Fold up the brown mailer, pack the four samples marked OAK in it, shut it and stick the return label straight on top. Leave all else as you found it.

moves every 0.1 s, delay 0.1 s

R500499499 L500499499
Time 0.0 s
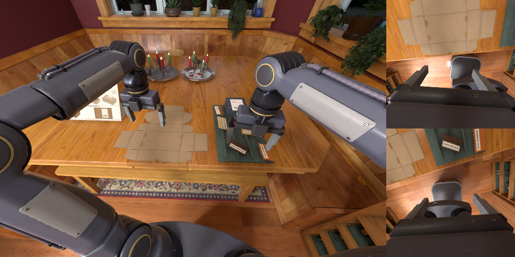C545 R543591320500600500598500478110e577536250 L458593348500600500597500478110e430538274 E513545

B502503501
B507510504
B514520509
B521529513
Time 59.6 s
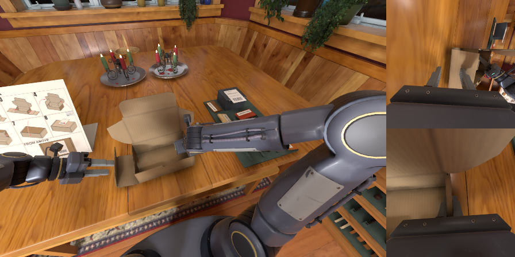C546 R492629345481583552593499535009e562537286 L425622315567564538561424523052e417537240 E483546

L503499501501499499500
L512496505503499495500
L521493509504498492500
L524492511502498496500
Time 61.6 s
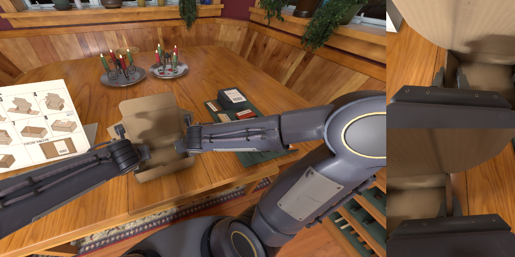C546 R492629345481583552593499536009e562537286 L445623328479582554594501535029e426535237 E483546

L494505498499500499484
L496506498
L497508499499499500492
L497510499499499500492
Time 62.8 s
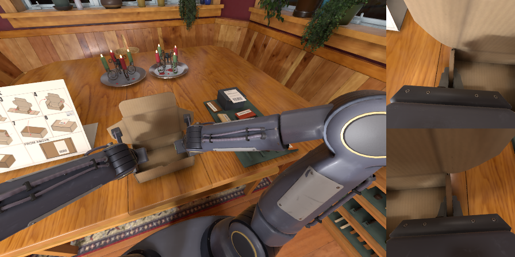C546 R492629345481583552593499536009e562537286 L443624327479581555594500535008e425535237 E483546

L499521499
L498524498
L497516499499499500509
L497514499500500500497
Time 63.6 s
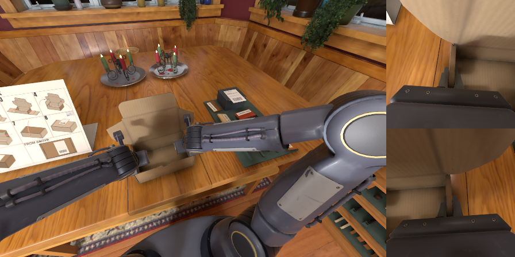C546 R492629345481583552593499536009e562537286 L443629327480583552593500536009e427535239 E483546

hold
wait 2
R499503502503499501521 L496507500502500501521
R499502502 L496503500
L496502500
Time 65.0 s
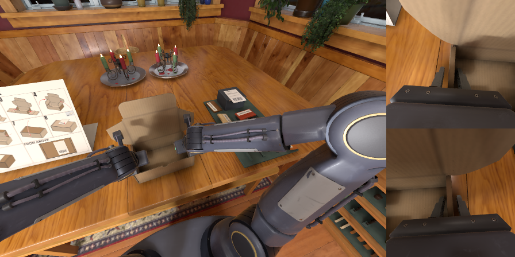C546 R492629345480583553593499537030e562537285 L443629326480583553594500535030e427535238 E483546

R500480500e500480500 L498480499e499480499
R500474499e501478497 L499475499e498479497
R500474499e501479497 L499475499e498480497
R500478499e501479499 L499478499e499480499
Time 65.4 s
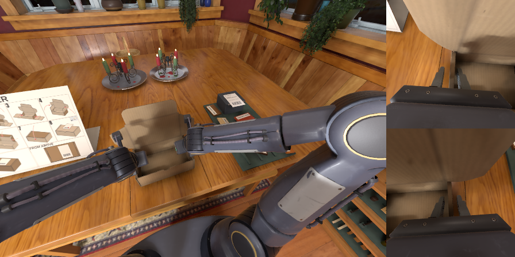C546 R492628345480582554593499537030e563537285 L442628326480582553594500535030e426535237 E483546

R501481500e500480501 L500481499e501480501
R501479500e500480500 L500480499e501479500
R500480499e500480500 L500481499e500480501
R500480499e499480501 L500481499e500480501
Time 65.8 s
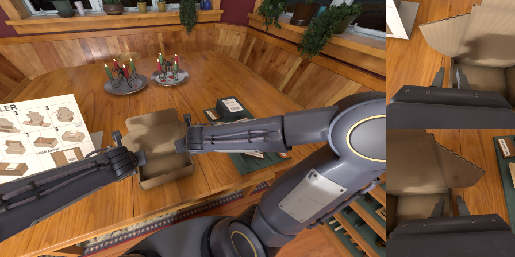C546 R492628345479582554593499537030e563537284 L442628326480582553594500535030e426535237 E483546

R500480499e499479501 L500480499e500479500
R500480499e499480501 L500480499e501479500
R500483499e499480502 L500482499e502480502
R501488500e497482505 L501488500e503481505
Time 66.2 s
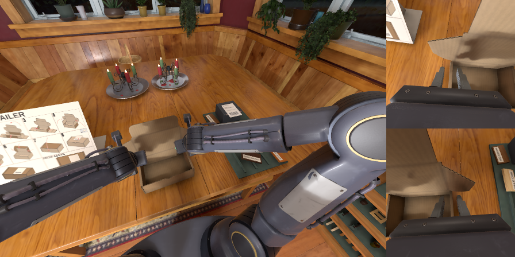C546 R492628345479582554593499537030e563537284 L442628326480582553593500535030e426535237 E483546

Re498490504 L500494500e503489504
R500499499 L500499499
hold
hold
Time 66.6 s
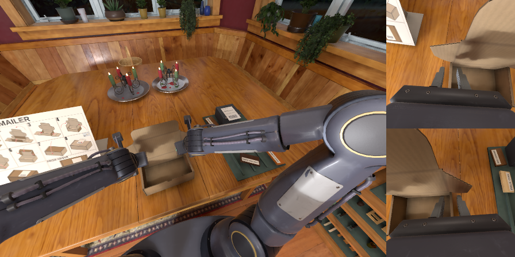C546 R492630345479582554593499537030e562537286 L442630326480582553594500535030e427534238 E483546

hold
R519499501492501497540 L495492496495507499514
R538498503483501494540 L490486492490515499500
R547497504479500492540 L488482490488519499500
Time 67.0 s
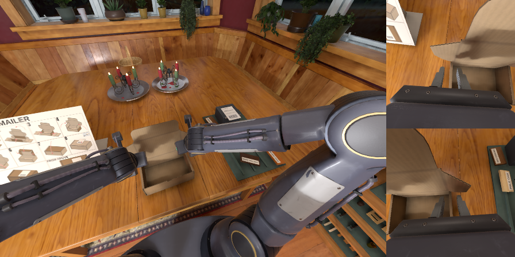C546 R495630346482585550593499536030e563537284 L441629325482584551595501532030e425535236 E483546

R551498505477497491540 L487481490486521499500
R551501506479492492540 L487481491487524499500
R546507508486480495540 L487481492490527498500
R536511510494469498540 L487482495494527496500
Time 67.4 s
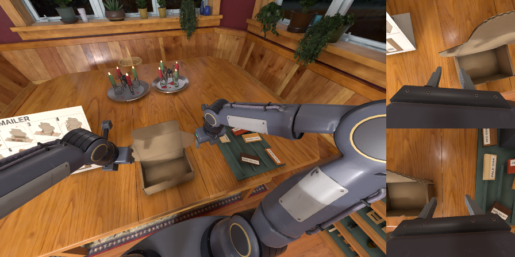C546 R517629348491598520591500541070e567538282 L436620321498593537600502500044e419537229 E483546

R531510516499463500500 L488483499499528494500
R526506524502462502500 L489486502504528493500
R525502532502464503500 L491489504508527492500
R526498538502463503500 L492491506510526491500
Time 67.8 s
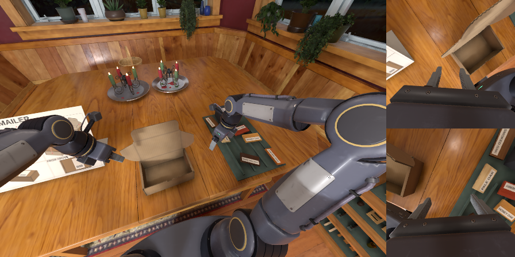C546 R530633356483598509559503581106e569540287 L430613321520593532591494459044e418537227 E483546

R526497542502462503500 L492492508512525490500
R525497541502463503500 L494493509513524489500
R526498541503463503500 L494493509514524488500
R523506538503467503500 L494493509514524489500
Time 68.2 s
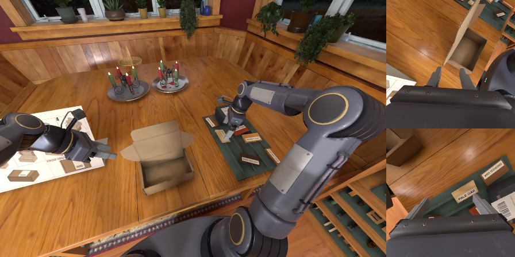C546 R542632374476597499506503600110e571547303 L427610324547582534568491427044e419537233 E483546

R517525527502476502500 L494492508514523489500
R509537515501486500500 L495493507512520490500
R504524505501494500500 L497496503507512494500
L499499500
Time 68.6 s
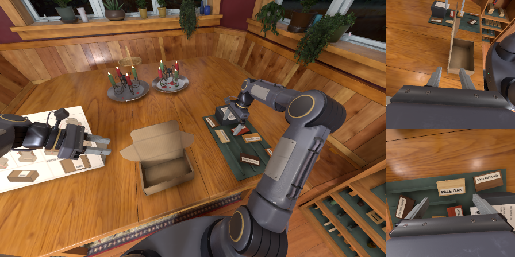C546 R549642386474596491469501595110e574559317 L424607328569566529539499408044e418538247 E483546

hold
hold
hold
hold
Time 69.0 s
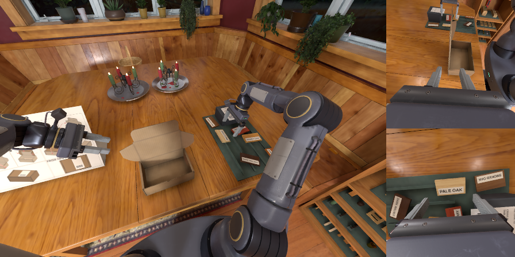C546 R549643386474596492468500595110e574560318 L424607329572564527536500407044e418538250 E483546

hold
L499499498
R501499499 L499499497
hold
L500500499
hold
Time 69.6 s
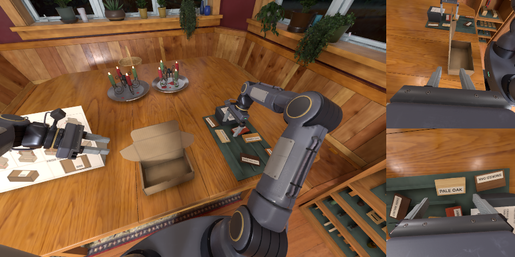C546 R550643386474596492468500595110e574560318 L424607328572564527536500407044e418538249 E483546

hold
R497511498
R493527497
R492532497
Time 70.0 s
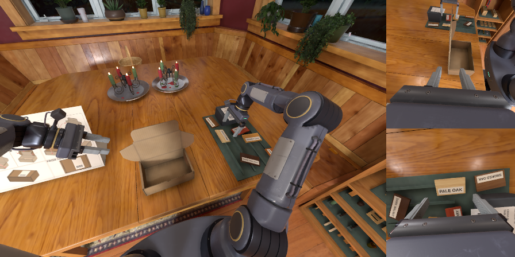C546 R549645386474596492468500595110e574560319 L424607328572564527536500407044e418538249 E483546

R494525497
R496517497
R497510498
R498505499
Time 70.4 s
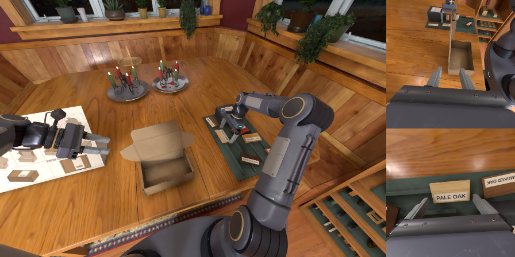C546 R547657385474596491468500595110e574564322 L424607328572564527536500407044e418538249 E483546

hold
R500499499500500500460
R500499499500500500460
R500499499500500500460
hold
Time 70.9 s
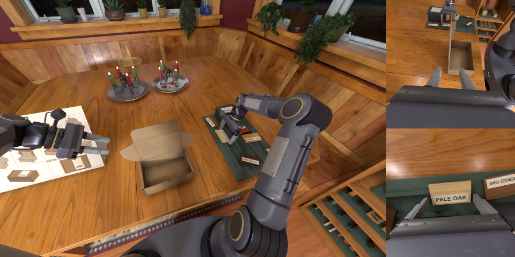C546 R546658385474596491468500595110e574564322 L424607328572564527536500407044e418538249 E483546

R500499499500500500490
R500499499500500500490
R500499499500500500490
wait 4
R500475500
R500450499
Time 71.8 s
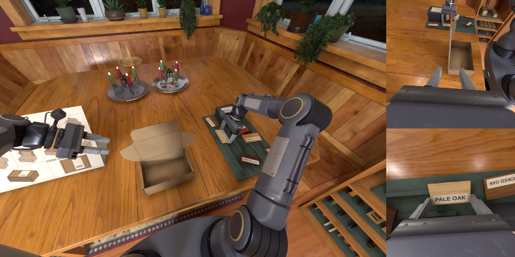C546 R546658385474596491468500595095e574564322 L424607328572564527536500407044e418538249 E483546

R499441496500501499500
R497447491500505499500
R491466475499517497500
R486487458497529495500
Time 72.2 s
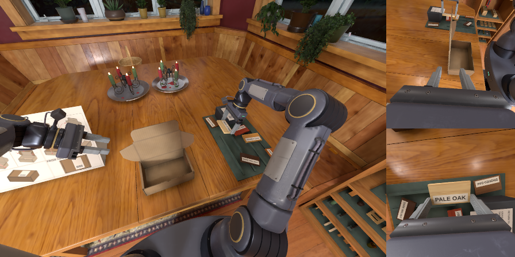C546 R546636384475597493472500596095e573555314 L424607328572564527536500407044e418538249 E483546

R483497450497535494500
R482501448497536494500
R483503450496535494500
R481503452496535494500
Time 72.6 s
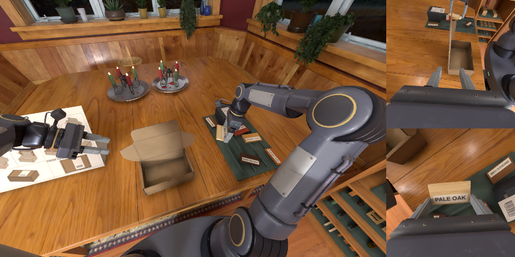C546 R539633364482598500521504598095e570543295 L424607328572564527536500407044e418538250 E483546

R470503458497534495500
R459502466497532495500
R453501474497529495500
R448501478497527496500
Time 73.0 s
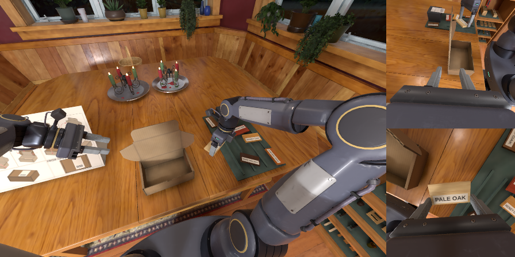C546 R526634346491600503566504575095e567539286 L424607329572564527536500407044e418538250 E483546

R446501479498523497500
R447501479498517498500
R448501479499512499500
R447501480499508499500
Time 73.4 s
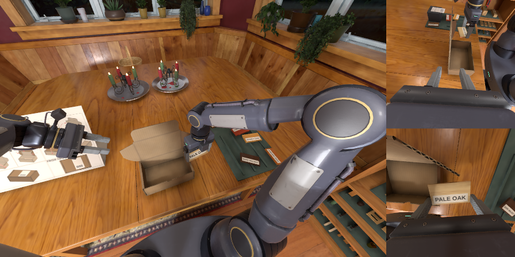C546 R503635336498600501587501549095e559539294 L424607328572564527536500407044e418538250 E483546

R446501480499507499500
R448505480499507500500
R460520484500505500500e466509520
R474536490500503500500
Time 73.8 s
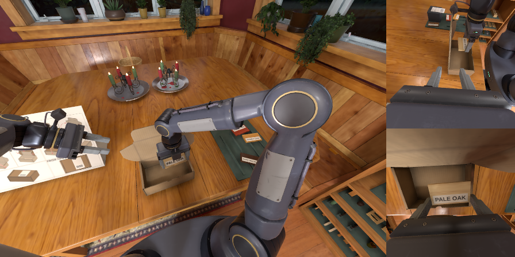C546 R479637328500600500593500538095e544541302 L424607328572564527536500407044e418538250 E483546

R488548495
R497552498
R501537500
R502517500500500501513
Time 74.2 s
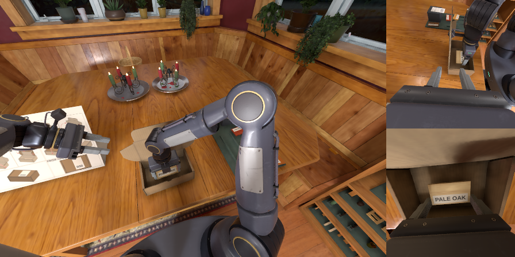C546 R472656325501600500593499535095e530547311 L424607328572564527536500407044e418538250 E483546

R502506500
hold
hold
hold
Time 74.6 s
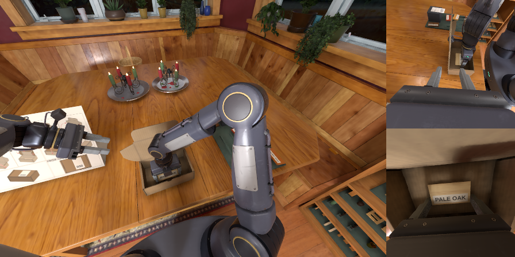C546 R472661325500600500594500535102e528549313 L424607328572564527536500407044e418538250 E483546

hold
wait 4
R502500499
hold
hold
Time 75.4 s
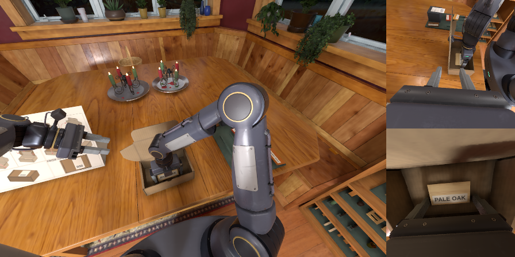C546 R472661325500600500593500536108e528549313 L424607328572564527536500407044e418538250 E483546

R501499500
hold
R500495500
R500474499
R502452500
R509445503
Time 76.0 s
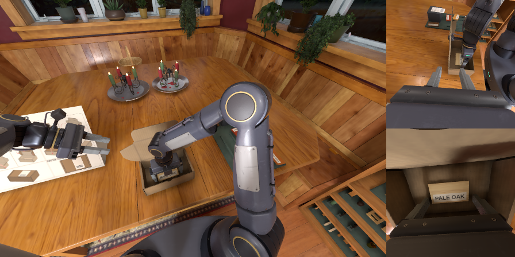C546 R472656325500600500594500535108e531547311 L424607328572564527536500407044e418538249 E483546

R519452508
R534469516
R547486522
R553495524
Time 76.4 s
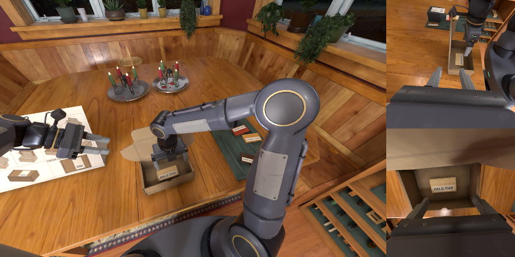C546 R481637329500600500593500536108e545541303 L424607328572564527536500407044e418538250 E483546

R555497525500498500500
R554497523500492499500
R555497524501484499500
R554497523501476500500
